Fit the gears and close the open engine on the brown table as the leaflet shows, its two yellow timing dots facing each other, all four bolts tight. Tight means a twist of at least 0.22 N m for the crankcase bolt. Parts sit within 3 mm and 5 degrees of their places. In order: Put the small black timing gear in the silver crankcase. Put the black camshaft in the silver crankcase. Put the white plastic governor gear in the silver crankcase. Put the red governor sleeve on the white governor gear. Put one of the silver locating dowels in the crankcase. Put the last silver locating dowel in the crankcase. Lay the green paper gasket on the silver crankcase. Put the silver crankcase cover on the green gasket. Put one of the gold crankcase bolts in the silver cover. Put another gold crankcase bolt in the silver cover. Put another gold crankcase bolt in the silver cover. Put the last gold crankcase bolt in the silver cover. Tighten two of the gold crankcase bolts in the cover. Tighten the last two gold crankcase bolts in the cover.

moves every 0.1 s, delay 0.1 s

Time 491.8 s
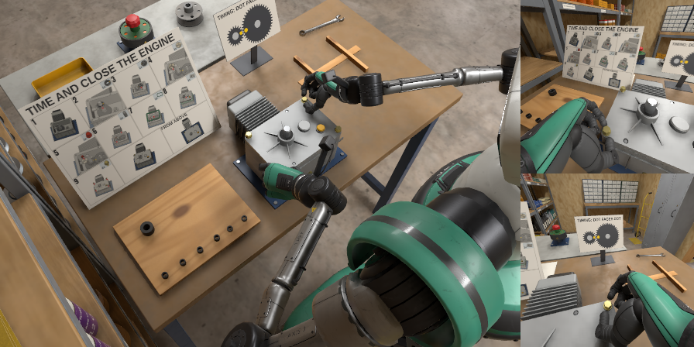C560 R531730438443582492486500599012t518528607i518566607m507544574r490540566l478540559e647682422 L517731385507582557599500487011t518472607i517435608m506456574r490460566l479461559e505695276

Li499499500
L500502499500498500500
L500502499t500499500
Rt499505499i500495500 Lt500495500i501504501
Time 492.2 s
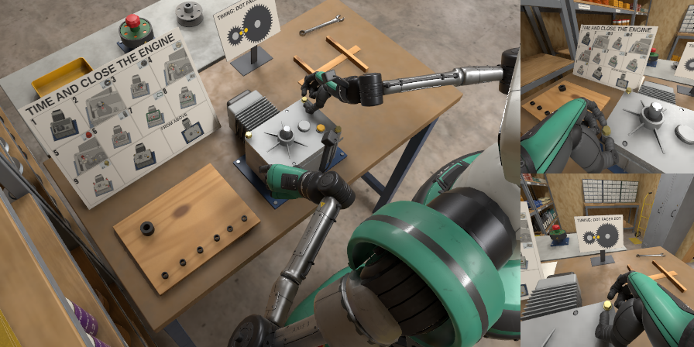C560 R531730438443582492486500599012t518528607i518566607m507544574r490540566l478540559e647682421 L517732385503582558600500494011t518472607i517434607m506456574r490460566l479461559e507697278

hold
Rt500504500 Lt500499500i501505501
Ri500500501 Lt500498498i500504498
Rt500501500i500501500 Lt500498498m500500498r500499498l500500498
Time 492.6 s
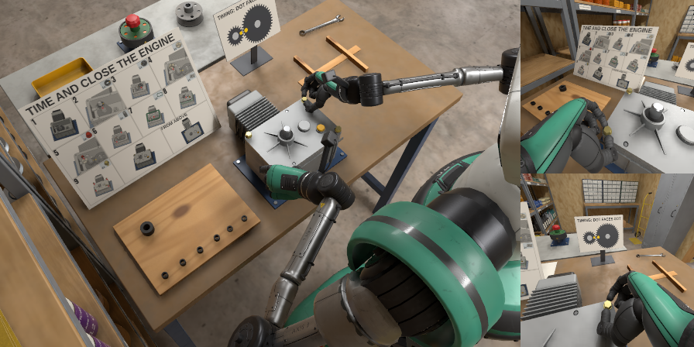C560 R531730438443582492486500599005t518533607i518562608m507544574r490540566l478540559e647682422 L517731385503582558600501494006t518468606i518437608m506456574r490460566l479461559e507697278

R500500500t500502500 Lt500496498i500505497m500500497r500500497
Rt500503500 Lt500496499i501506498m500500497r500500497l500500498
Rt500503500 L501499500500500500500i501506498m500500497r500499498l500499498
Lt500496499i501507498r500499498
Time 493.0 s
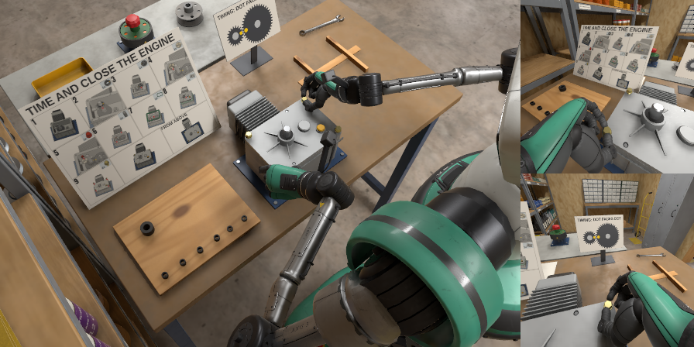C560 R531730438443582492486500599004t518535607i518563608m507544574r490540566l478540559e647682422 L517732385503582558600501494003t518465605i518438607m506456571r490460563l478461557e507697278

Rt500499499i500498499m500500499 L501500500t500496498i501508496m500500498r500499498l501499498
Rt500499499m500500497r500500498l501500498 Lt501495498i502509496
Rt500500499i500498499r500500497 Lt501494497m500500499r500500499
Rt501503499i501496499m500500497r500500497l500500497 Lt501493497i502510495m500500499r500500499
R501499499500504500500t501503498r500501498 L501500501500505500500t500492497i501511495m500500499l500500499
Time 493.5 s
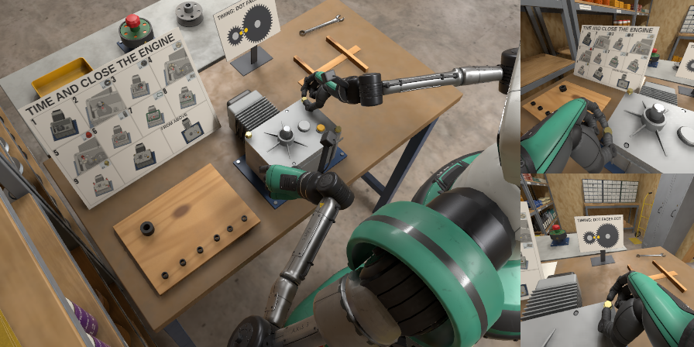C560 R531730438443582492486500599003t518535606i518562607m507544572r490540564l479540557e647682421 L517732385502582558600501495002t518464605i519439608m506456568r490459561l479459555e507697278

R501499499500508500500t501504498i501496498m500500498 L501500501500510500500t500492496m500500499r500499499
R500500499500511500500t500504498i501495498r500501499 L501500500500513500500t501491496i503512494m500500499r500499499
R500501499500512500500i501494497 L501500501500514500500
R500500499500512500500t500505498m500500499r500500499 L501500501500514500500t500490494i502513493m500500499r500500499l500500499
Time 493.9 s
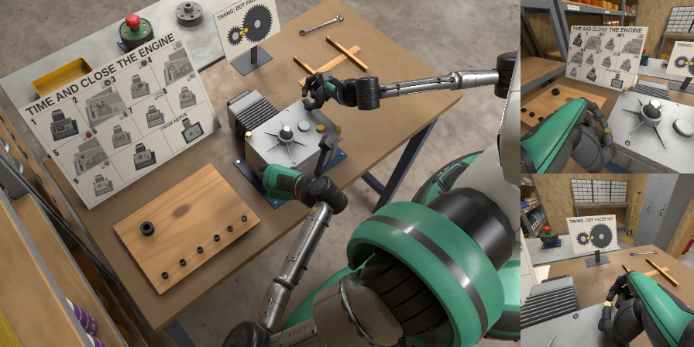C560 R531730438443582500500500600001t518537605i519561607m507544569r490541562l478540556e644685420 L517731385511582557598501480001t519464605i520440607m506456567r490458560l479459554e503693274

R500501499500512500500i501492496l500501499 L501500501500514499500t500489494i501513494
R500501499500508500500t501506498 L501500501500510500500
Ri501491495m500500499r499500499 L501500500500505500500t500487492i502514493m500499499r500499499
Rt502507497l501500499 L502500501
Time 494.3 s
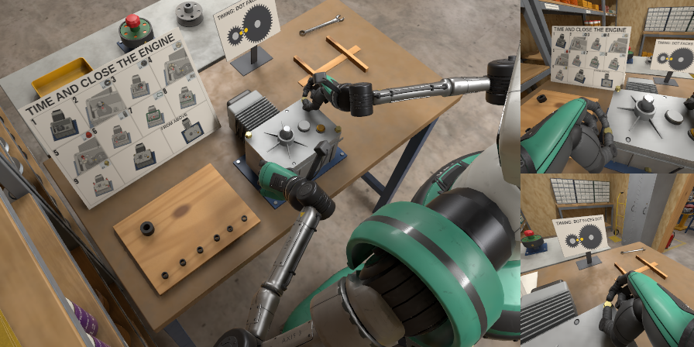C560 R531730438443582506511500599001t517537605i518561608m507544569r490541561l478540555e641687418 L517731385518582555594501467001t519464606i521440608m506456566r490458559l478459553e500689271

Rt502508497i502490495m500500499r500501499 Lt501486491i502515491m500500498l500499499
hold
R501501499500502500500t502509496i502489494m500500499r500501499l500500499 L501501500500502500500t501484491i503516491m500500499r499500499
R500501499500505500500t502510495i502488493m500500499r500500499 L501501500500506500500
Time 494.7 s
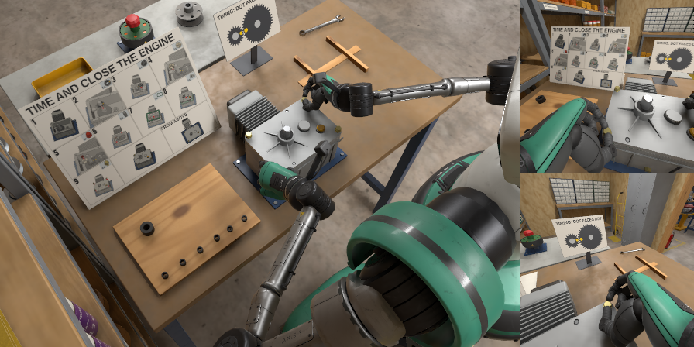C560 R531730438443582507511500599001t517537605i519561608m507544567r490542560l479540554e641687418 L517731385519582555594501466001t519464606i518440608m506456564r490457558l478459552e500688271

R500501499500508500500 L501501501500510500500t501483490i503517490m500499499r500500499l501500499
R500501499500510500500t502511495i502486492m500500499r500500499 L501500501500512500500
R499500499500510500500e487504497 L501500501500512500500t500482488i502518488r500499499l500500499
R499500500500510500500t502512494i500485491m500501499r500501499l500501499 L501501501499512500500
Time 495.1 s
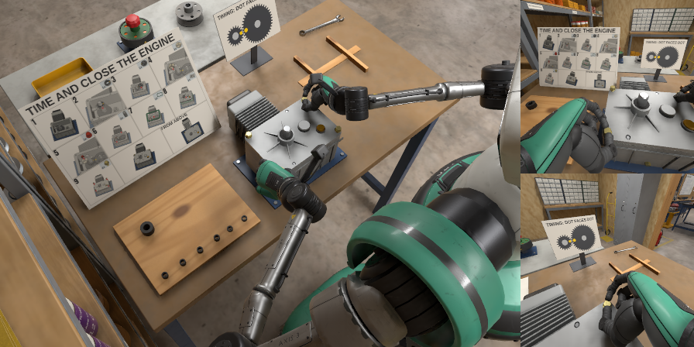C560 R531730438444582513522500598000t518537605i521561608m507544566r490542559l478540553e638689417 L517731385525582552589501455002t519464606i519440608m506455564r490458557l479459552e498685269

R499500500500508500500 L501501501500510500500
R499501500500505500500t503513493i499484489m500500499r500500499 L502501501500506500500
hold
Rt504515492i499483488m500500499r500500499l500500499
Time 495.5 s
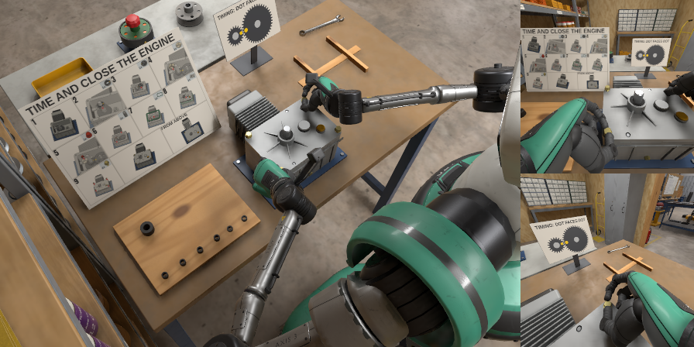C560 R531729438445581518531500595000t516537605i520561608m507544565r490542558l478541553e635690416 L517731385530582549584501446002t520465607i519440608m506455563r490457557l478458551e496682267

hold
R503503499t505514493i503485491m500500499 Lt500484490i503515492m500500499r500500499
Rt502506497i501493496 Lt500493496i501507497
Rt499499500i499500500m500500501l500500501 Lt500501500i501500500m500500501r500500501
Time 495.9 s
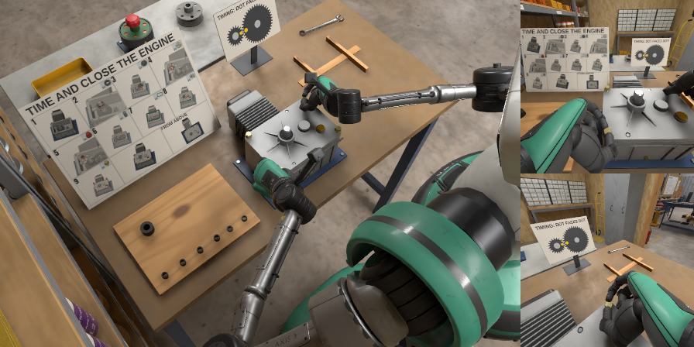C560 R531729438445582518531500595001t517537605i520561608m507544564r490542557l478541552e634690416 L517731385530582549584501446002t520465607i518440608m506455563r490457556l478458551e496681267

Rt498498500i498501500m500500501 Li500499500m500500501r500500501
Rt499497500i499502500 Lt500502500i500498500
Rt499497500i499503500 Lt500503500i500498500
Rt500495501i499504500r500500501 L501500500t501505501i500496500
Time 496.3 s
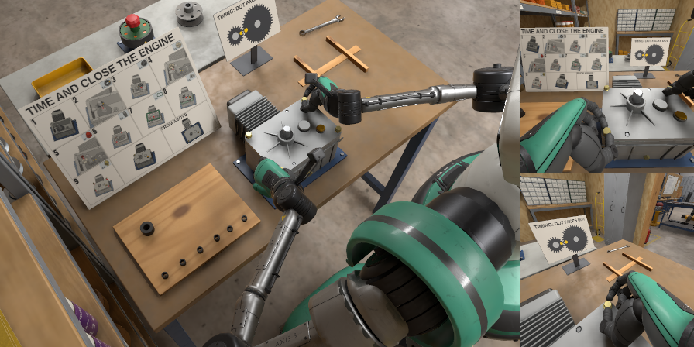C560 R531730438445582518531500595005t515534605i518563609m507544565r490542557l478541553e634690416 L517731385531582549584501445006t520467606i518438607m506455564r490457557l478458551e496682268

Rt501495501i499504499m500499504r500499504l501498503 Lt500504501i499496501
Rt502495501i500501499m500500506l501499502 Lt500502500
Rt502496501m499500506r500500504l501498503 Lt499501499i500499500m500501503r500500502l500501502
Rt501498500m499500505r499501503l501498503
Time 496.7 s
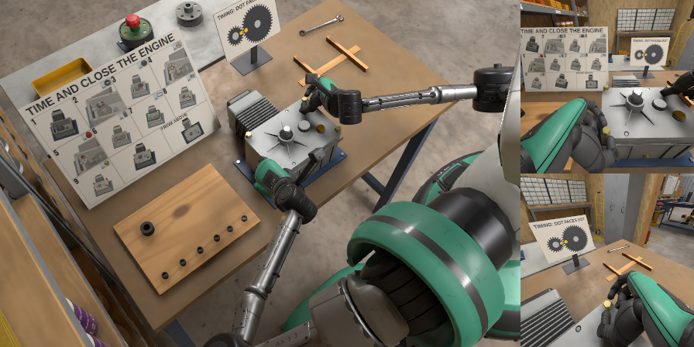C560 R531730438445582518531500595012t517528606i517566608m507544571r490541561l479540555e634690416 L517731385531582549584501445011t520470607i518434608m506455564r490457557l478459552e496682268

Rr500500502 Lr500501501
Rt500501500m500500502r500500502l500500502 Lt499501500m500500503r500500502l501501502
Lm500501504r500500502l501501504
Rr500499501 Lt499501500m500501505r500500502
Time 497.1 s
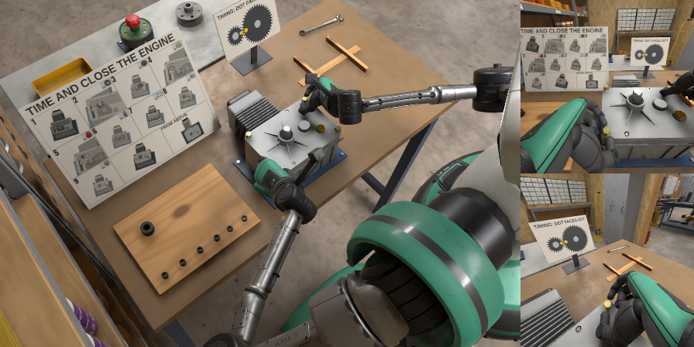C560 R531730438445582518531500595011t517528606i518566608m506544574r490542564l479538558e634690416 L517731385531582549584501445011t519471606i518434607m506456569r490457560l478460555e496682268

Rr500499501l500501501 Lt499500500r500500502l500500503
Lm500500503r500500502
Rr500499501 L500500500500503500500t499500500i499500500r500500502l500500502
L498500500499509499500
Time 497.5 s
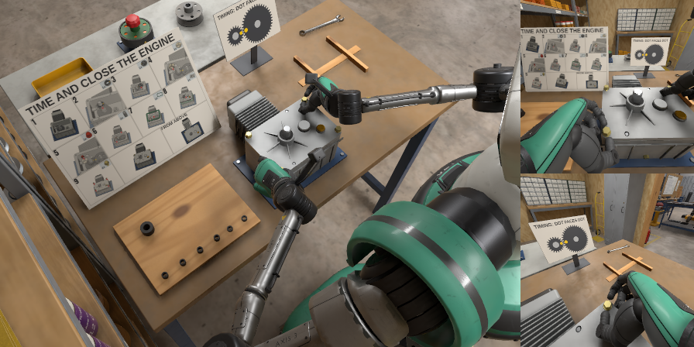C560 R531730438445582518531500595011t517529606i518566608m506544574r490541565l478539559e634690416 L517731385531582549584501445011t518472606i518434607m506457573r490457562l478460558e496682268

L497500500499514499500m500500501r500501501l501500501
L497500500499517500500r500501501
L498500500500518500500i500500501
L499500500500518500500r500501501
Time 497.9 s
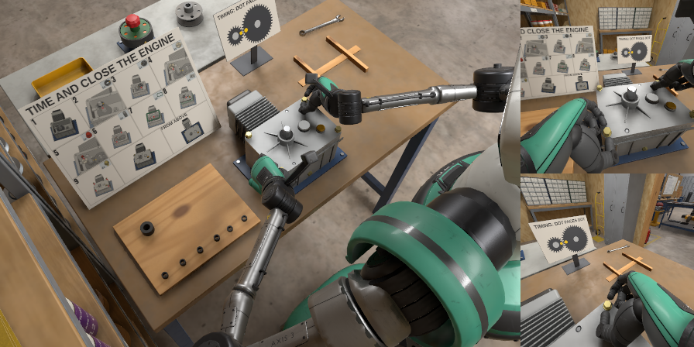C560 R531730438445582518531500595011t517529606i518566608m506544574r490540566l479539559e634690416 L517731385541582539569500427011t518471606i517434607m506457574r490458564l479461559e492675267

L499501501500517500500
L500501501500517500500r500501501
L499500501500515499500r500501501e490484509
hold
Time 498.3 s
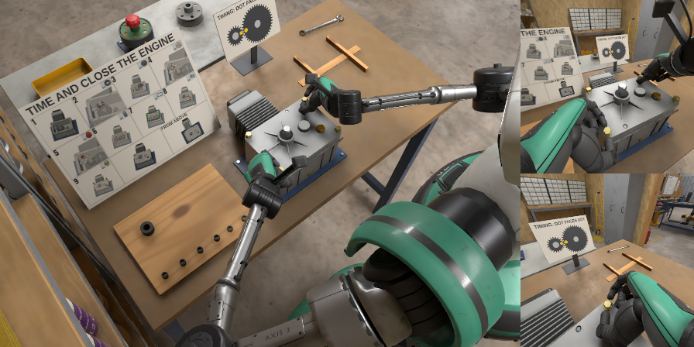C560 R531730438445582518531500595011t517529606i518566608m506544574r490540566l479539559e634690416 L517731385549582529550500414011t518471606i518435607m506457574r490460565l479461559e488669269

hold
hold
Lt500496500i500504500l500500501
Lt500495500i500505500
hold
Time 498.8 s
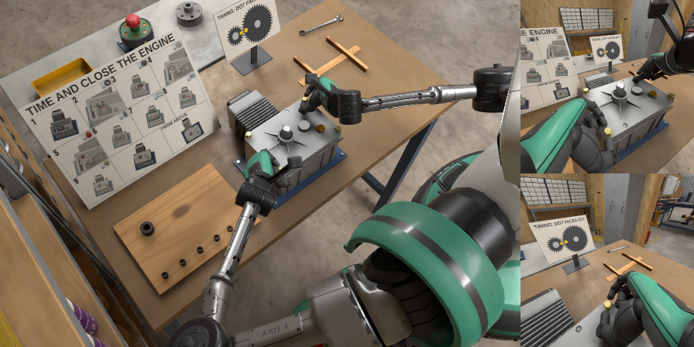C560 R531730438445582518531500595011t517529606i518566608m506544574r490540566l479539559e634690416 L517731385550582528549500413008t518470606i518437608m506457574r490460566l479461559e488668270

Li501505500
Lt500499500i501505500
Lt500501500i500501500
Lt501497498i501505497m500500499r500500499l500500499
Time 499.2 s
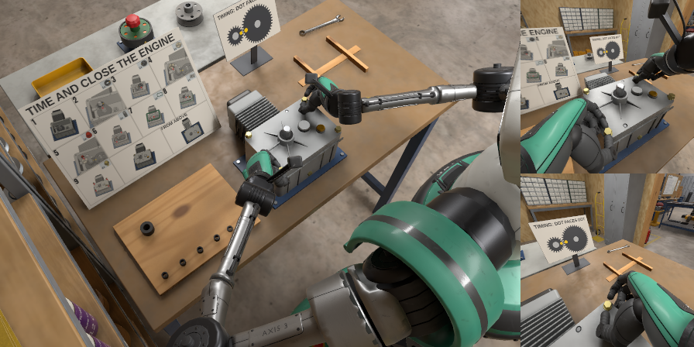C560 R531730438445582518531500595011t517529606i518566608m506544574r490540566l479539559e634690416 L516731385550582528549500413004t518467606i518440608m506457574r490460566l479461560e488668270

Lt501489494i502511493m500500497r500500497l500500497
Lt502483490i504517489l501500497
Lm500500497r500500497
Lt502482490i504519489m500500497r500500497l501499498
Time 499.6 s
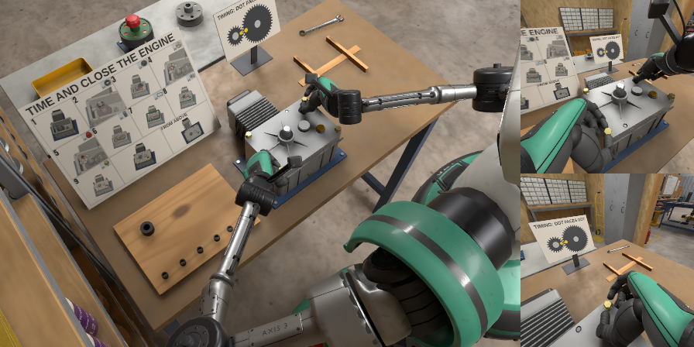C560 R531730438445582518531500595011t517529606i518566608m506544574r490540566l479539559e634690416 L517731385550582528549500413003t518466606i518440608m506457571r490460563l479461557e488668270

Li504519488m500500497l500500498
Lm500500497r500500497l500500498
Lm500500497l500500498
Lm500500497r500499497l500499498
L502501500500501500500
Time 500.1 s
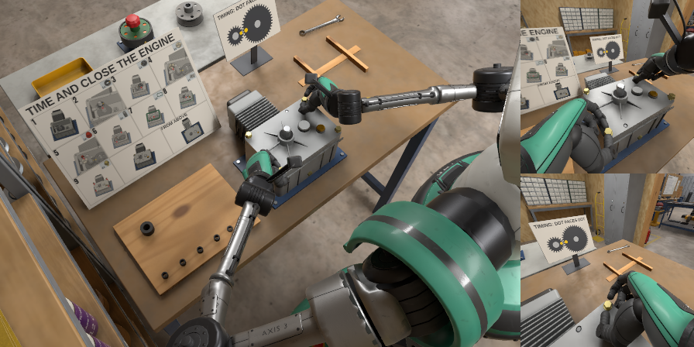C560 R531730438445582518531500595011t517529606i518566608m506544574r490540566l479539559e634690416 L516731385550582528549500413003t518466606i519440608m506457566r490460559l479460554e488668270

L502501500500505500500m500499498l500499498
L501501500500511500500m500499498r499499499
L502501500500514500500
L502501501500515500500
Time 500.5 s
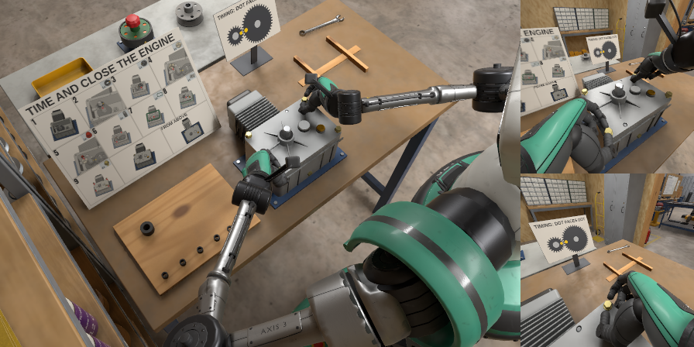C560 R531730438445582518531500595011t517529606i518566608m506544574r490540566l479539559e634690416 L516731385552582524543500410002t519465606i519440608m506456564r490459557l478459552e487666271

L502500501500510500500i503517490m500499499r500499499l500499499
L502500500500505500500
hold
hold
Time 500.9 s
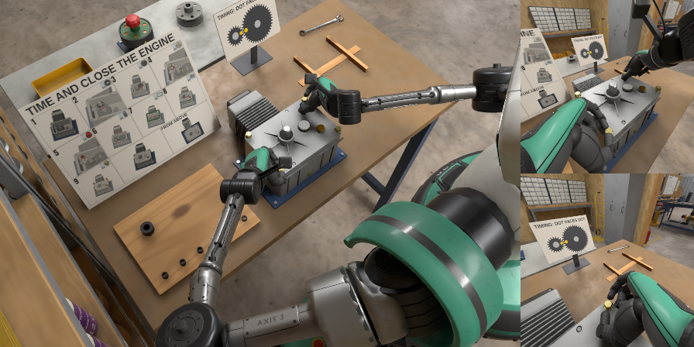C560 R531730438445582518531500595011t517529606i518566608m506544574r490540566l479539559e634690416 L516731385555582517530500404001t519465606i519442607m506455563r490458556l478458551e485664274

L502501500500506500500
L502501501500511500500
L502501501500510500500
hold
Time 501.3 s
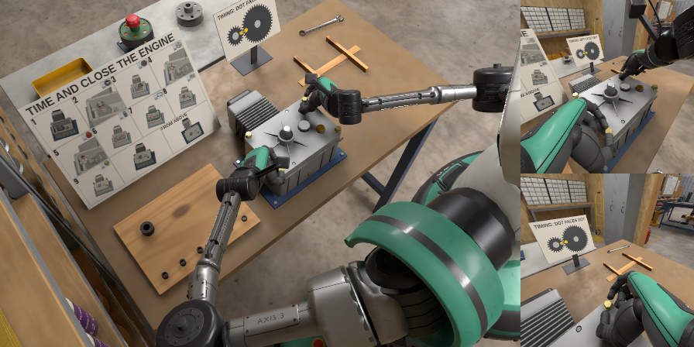C560 R531730438445582518531500595011t517529606i518566608m506544574r490540566l479539559e634690416 L516731385556582512521500402002t520465607i518442607m506455562r490458556l478458551e485665276

hold
hold
L502501500500503500500
L502501500500506500500
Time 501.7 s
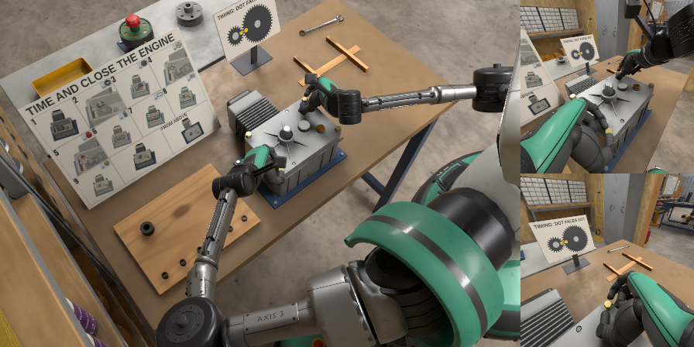C560 R531730438445582518531500595011t517529606i518566608m506544574r490540566l479539559e634690416 L516731385556582511519500402002t520465607i518442607m506455562r490458556l478458551e485665276

L502501500500508500500
L503501500500508500500t499483488r500499500
hold
L503501499500503500500
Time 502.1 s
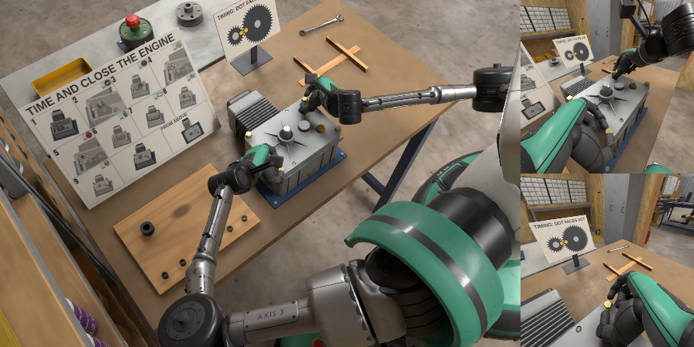C560 R531730438445582518531500595011t517529606i518566608m506544574r490540566l479539559e634690416 L516731385557582506511500401002t520466607i518442607m506455562r490458556l478458551e485666278

hold
hold
L502501500500506501500
L502501500500511501500
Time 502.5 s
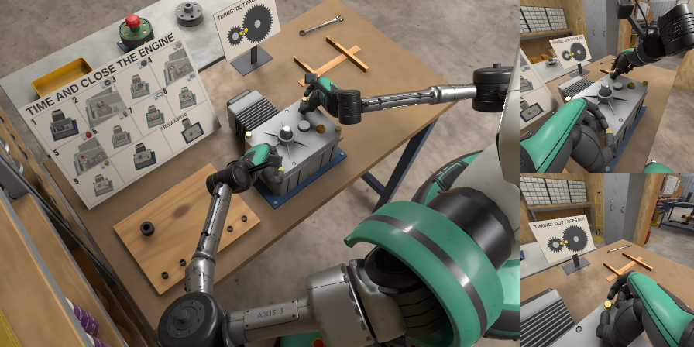C560 R531730438445582518531500595011t517529606i518566608m506544574r490540566l479539559e634690416 L516731385557582505509500400002t520466607i518442607m506455562r490457556l478458551e485666278

L503501500500510500500
hold
hold
hold
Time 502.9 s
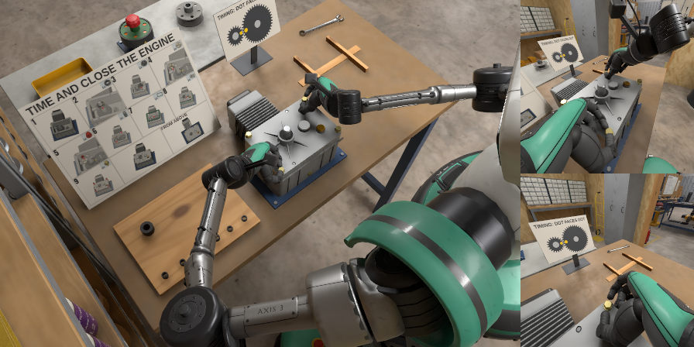C560 R531730438445582518531500595011t517529606i518566608m506544574r490540566l479539559e634690416 L516731385558582499499499400003t520466607i518442607m506455562r490457556l478458551e485668281

L501499500500500500500
hold
Lt498482487
hold
L500500500500500500500
hold
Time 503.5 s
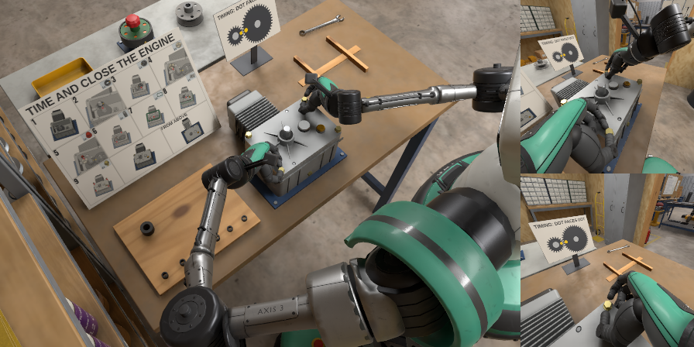C560 R531730438445582518531500595011t517529606i518566608m506544574r490540566l479539559e634690416 L516731385558582499500499400002t520466607i518442607m506455562r490457556l478458551e485668281

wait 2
Lt498482488i503516491
Lt498491495i501508496
Lt500501500i500501500
Li500499500
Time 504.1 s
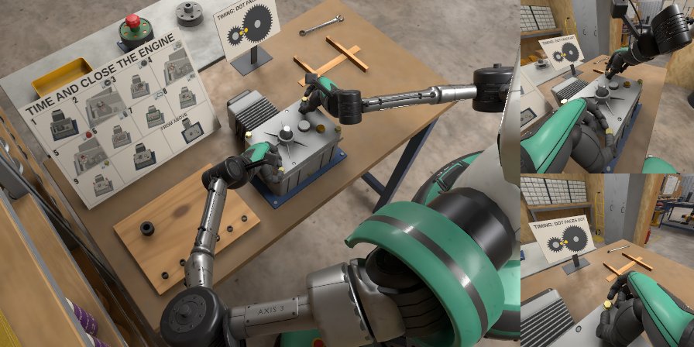C560 R531730438445582518531500595011t517529606i518566608m506544574r490540566l479539559e634690416 L516731385558582499500499400003t520466607i518442608m506455562r490457556l478458551e485668281

L501500500t501502500i500498500
Lt500503501i499497500
Lt500504500i499496500
Lt499505500i500495500m500501505r500500503l500500502
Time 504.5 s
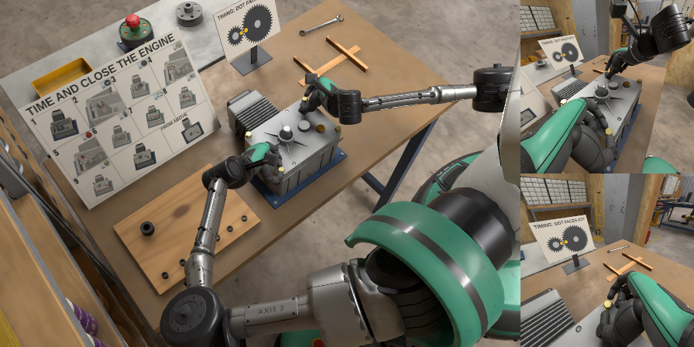C560 R531730438445582518531500595011t517529606i518566608m506544574r490540566l479539559e634690416 L516731385558582499500499400007t520469607i518439608m506455562r490457556l478458551e485668281

Lt498503499i499496500m500501506r500501504l501502505
Lm500500506r500504505l501503506
Lt499499500i500499500m500500506r500502505l500501503
Lt499499500m500501505r500499504l500500502
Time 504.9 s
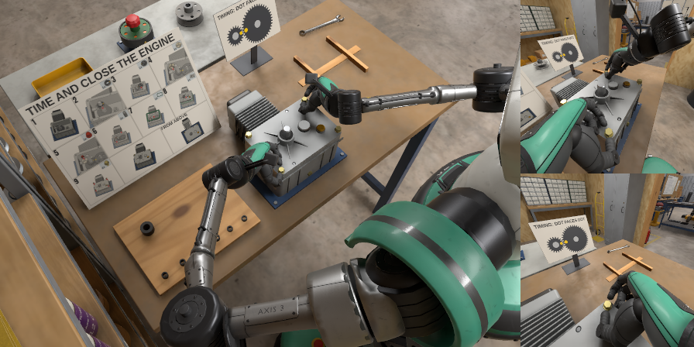C560 R531730438445582518531500595011t517529606i518566608m506544574r490540566l479539559e634690416 L516731385558582499500499400012t518473606i517435608m506456569r490460561l479460556e485668281

Lm500501504r500499503l500500502
Lr500500502
hold
Lr500501501l501500501
L500500499500499500500
L501501498501493501500
